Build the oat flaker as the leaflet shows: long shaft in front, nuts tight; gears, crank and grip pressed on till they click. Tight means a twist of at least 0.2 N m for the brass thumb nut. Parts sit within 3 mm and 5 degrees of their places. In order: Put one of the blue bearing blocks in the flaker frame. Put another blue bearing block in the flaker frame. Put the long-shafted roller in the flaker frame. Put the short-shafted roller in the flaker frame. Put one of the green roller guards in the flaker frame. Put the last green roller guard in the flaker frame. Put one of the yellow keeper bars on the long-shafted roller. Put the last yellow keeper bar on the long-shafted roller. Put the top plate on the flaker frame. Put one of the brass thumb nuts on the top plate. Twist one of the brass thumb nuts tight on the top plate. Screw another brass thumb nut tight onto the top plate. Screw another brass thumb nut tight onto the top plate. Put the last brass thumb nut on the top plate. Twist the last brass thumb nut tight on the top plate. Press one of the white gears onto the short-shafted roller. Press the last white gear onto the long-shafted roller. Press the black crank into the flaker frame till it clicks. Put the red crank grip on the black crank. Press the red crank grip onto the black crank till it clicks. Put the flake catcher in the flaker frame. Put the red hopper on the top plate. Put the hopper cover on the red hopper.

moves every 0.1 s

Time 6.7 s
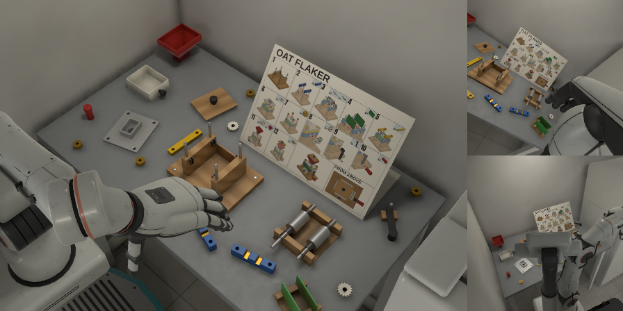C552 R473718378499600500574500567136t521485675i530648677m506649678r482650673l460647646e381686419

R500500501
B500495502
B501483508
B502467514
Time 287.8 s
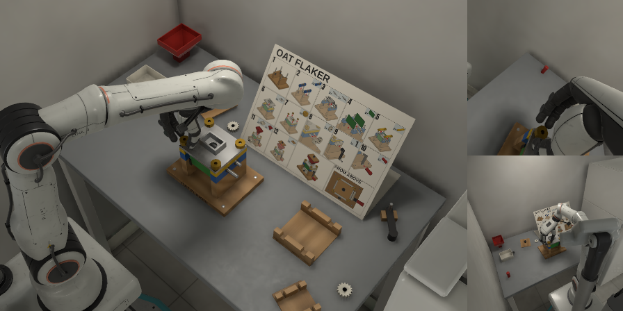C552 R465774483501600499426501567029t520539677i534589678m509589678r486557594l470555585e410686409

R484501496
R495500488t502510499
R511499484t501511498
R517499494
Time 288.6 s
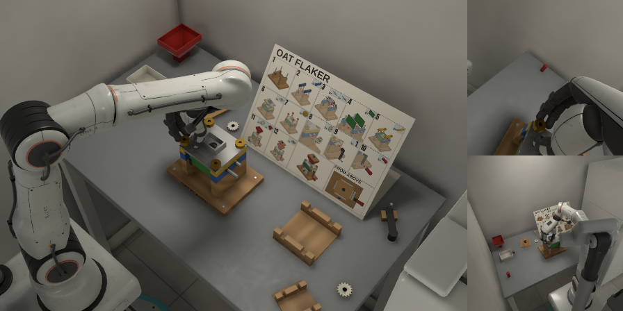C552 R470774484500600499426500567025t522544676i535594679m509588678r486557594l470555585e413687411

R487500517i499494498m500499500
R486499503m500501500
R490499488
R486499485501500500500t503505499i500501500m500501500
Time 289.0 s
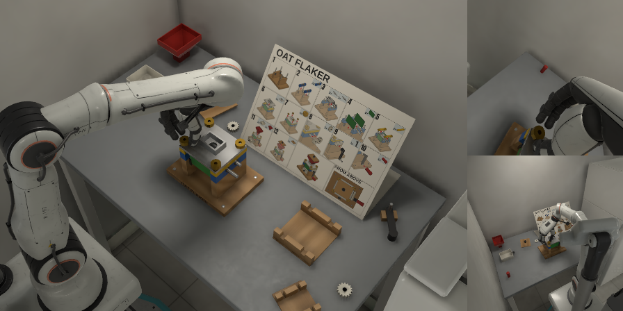C552 R465774484501600499425501567029t517538677i534588677m509589677r486557594l470555585e410686410

R483499488t505506500i500501501
R495499486t506509499
R511499484t505512498
R517500493
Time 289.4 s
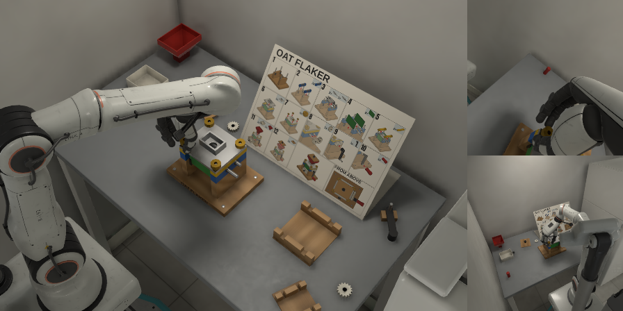C552 R465774479500600500425500567024t523546676i534589678m510594679r486557594l470555585e407686407

R515500506t499499500
R514501512m499494499
R511500512t498497501m499493499
R499500515m500496499
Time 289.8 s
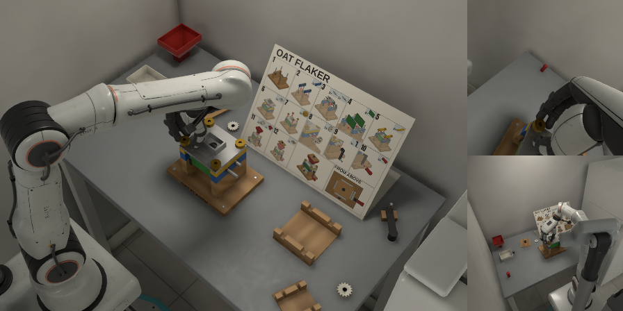C552 R470774484500600499425500567025t522544677i535594679m509588678r486557594l470555585e413687411

R487500517i498494498m500500499
R485500504i499496499m500501500
R490499488i500499500
R487499485t504504499i500501500
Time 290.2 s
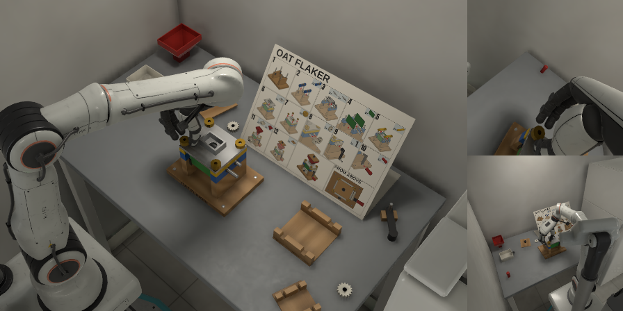C552 R466774485501600499425501566027t516540677i533588678m509589678r486557594l470555585e410686410

R483499488t506505499
R494499486t507508498i500501500
R511499484t505511498
R517499493
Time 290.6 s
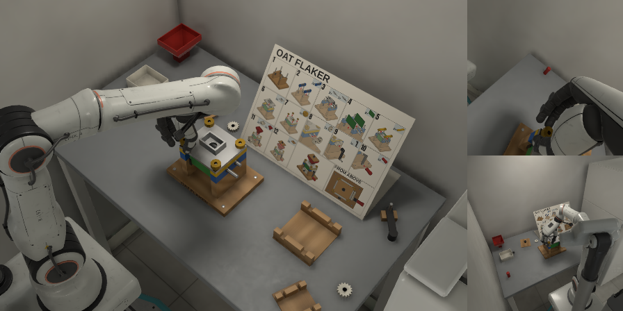C552 R465774479500600500425500567024t523546676i533589678m509593679r486557594l470555585e407686407

R515500506t499500500
R514501511t498498501m500494498
R511500512m500494498
R499499516i499496499m500496498
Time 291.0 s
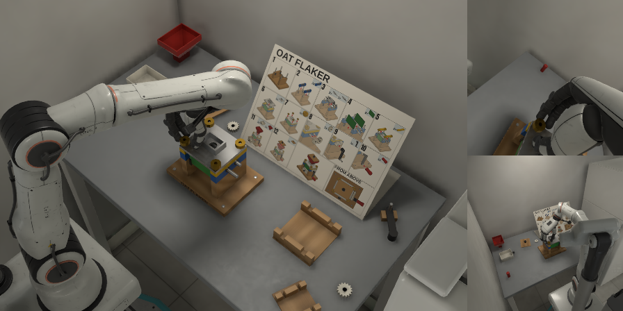C552 R470774484500600499425500567026t522544677i534594679m509588678r486557594l470555585e413687411

R487500517i499494499m500499500
R486500504i500496499m500501500
R489499488t501501499i500499500
R486499484i500501500
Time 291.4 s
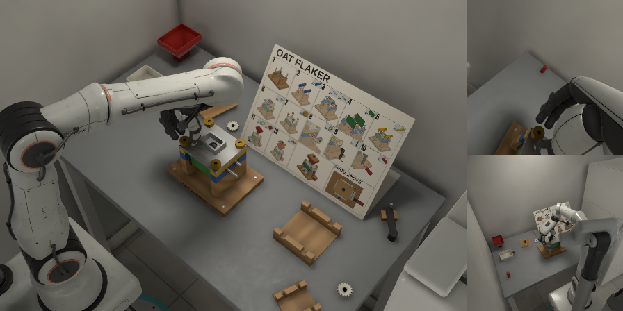C552 R465774484501600499425501566029t517539677i534588678m509589677r486557594l470555585e410686410

R483499488t506505499
R495499486t507509498
R511499484t505511498
R517500493t502506499
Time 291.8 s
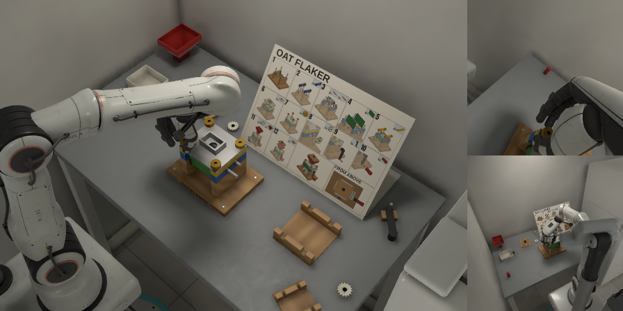C552 R465774479500600500425500567024t524546676i534589678m509593679r486557594l470555585e407686407

R515500506t499500500m500499500
R514501512t498498501m499494499
R511500512t498497501m499493499
R499500515i499496499m500496499
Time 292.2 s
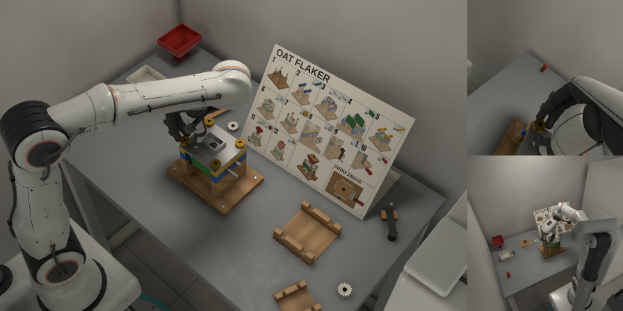C552 R470774484500600499425501567025t522544677i534593679m509588678r486557594l470555585e413687411

R488500517i499494499m501500500
R486499503m500502500
R489499488
R486499485t504504499i500501500
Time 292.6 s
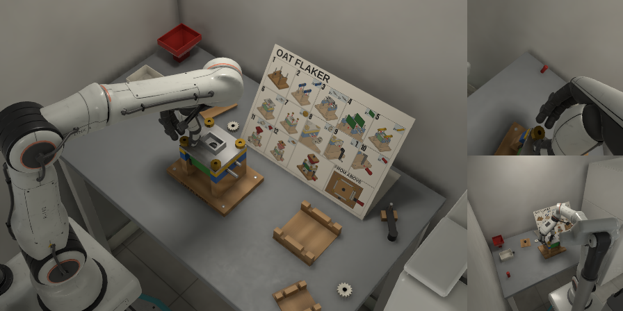C552 R465774484501600499425501566029t517538677i534588678m509589678r486557594l470555585e410686410

R483499488t505506499i500501500
R495499486t506509499
R511499484t504512498
R518499494t502506499
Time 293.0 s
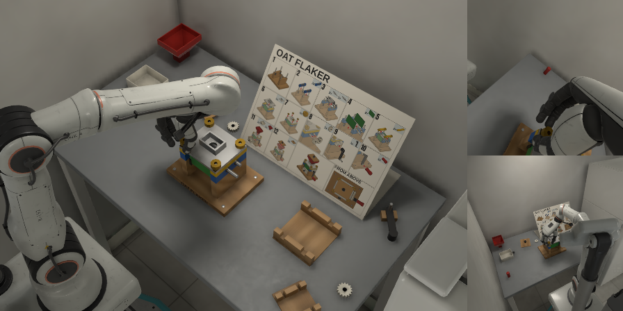C552 R465774479500600500425500567024t523546676i534589678m509594679r486557594l470555585e407686407

R515500505t499500500
R508501506t498497500m500494498
R503500502m500493498
Rt499498500m500493498
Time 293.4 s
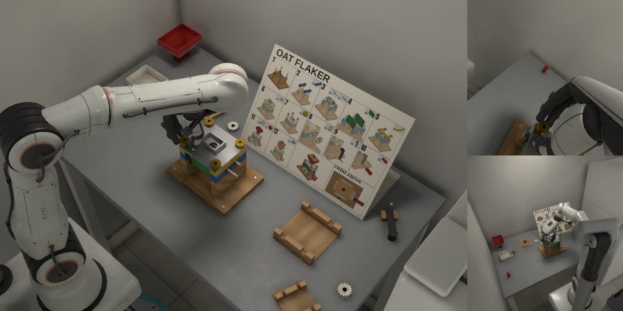C552 R468774481500600499425500567026t522544676i534591678m509593679r486557594l470555585e411686410

Ri499498500m500493498
Ri499497500m500492498
hold
Ri500496499m500492497
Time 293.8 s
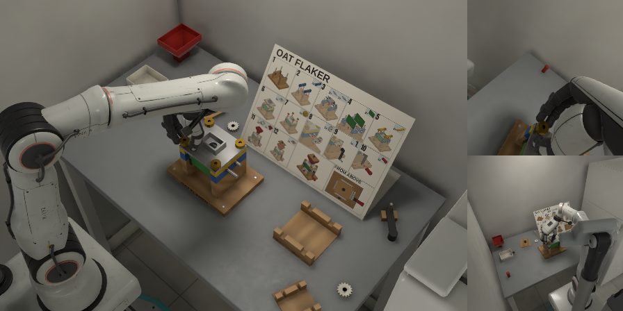C552 R468774481500600499425500567026t521544676i534591679m509592679r486557594l470555585e411686410

hold
R504500500i499496499m499492497
R509499505i499496499m499491497
R507499511i499495498
